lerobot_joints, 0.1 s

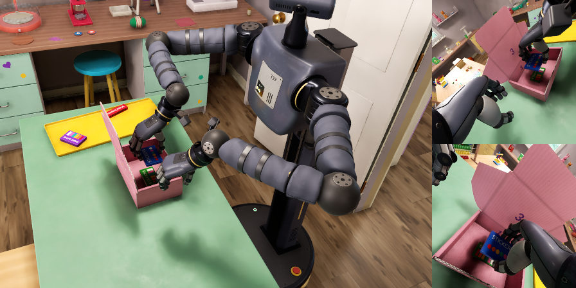R joints 82 28 -92 114 44 -84 86, 512 -37 970, 0 0 -100, 100 5 0, 52, tips 15 10 124, 21 78 125, 4 78 125, -13 77 121, -27 74 109. L joints 90 61 -92 120 76 -52 34, 489 158 1024, -7 -12 -99, -85 53 0, 37, tips 15 -21 124, 21 -73 125, 4 -73 125, -13 -73 122, -28 -75 109. Torso joints 724. Base. Camera 780 917 1853, -36 -67 -64, -91 42 7
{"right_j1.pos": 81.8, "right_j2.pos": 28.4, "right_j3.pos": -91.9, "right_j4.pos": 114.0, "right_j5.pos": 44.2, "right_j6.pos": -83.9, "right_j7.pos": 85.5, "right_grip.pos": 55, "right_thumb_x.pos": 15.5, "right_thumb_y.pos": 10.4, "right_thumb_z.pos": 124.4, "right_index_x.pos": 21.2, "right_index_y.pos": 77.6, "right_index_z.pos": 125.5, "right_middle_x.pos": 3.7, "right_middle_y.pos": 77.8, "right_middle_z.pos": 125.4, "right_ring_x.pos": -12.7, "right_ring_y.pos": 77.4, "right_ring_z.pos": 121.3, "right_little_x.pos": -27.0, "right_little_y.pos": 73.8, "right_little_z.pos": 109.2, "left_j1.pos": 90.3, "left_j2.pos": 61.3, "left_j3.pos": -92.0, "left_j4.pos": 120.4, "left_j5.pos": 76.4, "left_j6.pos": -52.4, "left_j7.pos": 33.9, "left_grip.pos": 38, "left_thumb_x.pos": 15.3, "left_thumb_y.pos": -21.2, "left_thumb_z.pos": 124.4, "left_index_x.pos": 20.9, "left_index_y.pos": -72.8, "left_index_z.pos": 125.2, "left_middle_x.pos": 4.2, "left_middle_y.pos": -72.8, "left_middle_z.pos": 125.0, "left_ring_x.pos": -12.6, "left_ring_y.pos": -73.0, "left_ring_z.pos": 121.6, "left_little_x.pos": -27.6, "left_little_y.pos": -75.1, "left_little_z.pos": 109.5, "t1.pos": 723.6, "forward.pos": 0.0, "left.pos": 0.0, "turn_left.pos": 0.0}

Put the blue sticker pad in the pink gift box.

{"right_j1.pos": 81.0, "right_j2.pos": 28.4, "right_j3.pos": -92.3, "right_j4.pos": 113.7, "right_j5.pos": 43.2, "right_j6.pos": -83.3, "right_j7.pos": 85.7, "right_grip.pos": 39, "right_thumb_x.pos": 15.4, "right_thumb_y.pos": 22.8, "right_thumb_z.pos": 123.4, "right_index_x.pos": 21.1, "right_index_y.pos": 69.6, "right_index_z.pos": 124.5, "right_middle_x.pos": 3.8, "right_middle_y.pos": 74.0, "right_middle_z.pos": 124.9, "right_ring_x.pos": -12.6, "right_ring_y.pos": 75.4, "right_ring_z.pos": 121.0, "right_little_x.pos": -27.1, "right_little_y.pos": 73.6, "right_little_z.pos": 109.2, "left_j1.pos": 90.3, "left_j2.pos": 61.3, "left_j3.pos": -92.0, "left_j4.pos": 120.4, "left_j5.pos": 76.5, "left_j6.pos": -52.4, "left_j7.pos": 33.9, "left_grip.pos": 38, "left_thumb_x.pos": 15.4, "left_thumb_y.pos": -21.0, "left_thumb_z.pos": 124.4, "left_index_x.pos": 20.9, "left_index_y.pos": -72.2, "left_index_z.pos": 125.3, "left_middle_x.pos": 4.2, "left_middle_y.pos": -72.7, "left_middle_z.pos": 125.0, "left_ring_x.pos": -12.6, "left_ring_y.pos": -73.0, "left_ring_z.pos": 121.7, "left_little_x.pos": -27.7, "left_little_y.pos": -75.0, "left_little_z.pos": 109.5, "t1.pos": 723.5, "forward.pos": 0.0, "left.pos": 0.0, "turn_left.pos": 0.0}
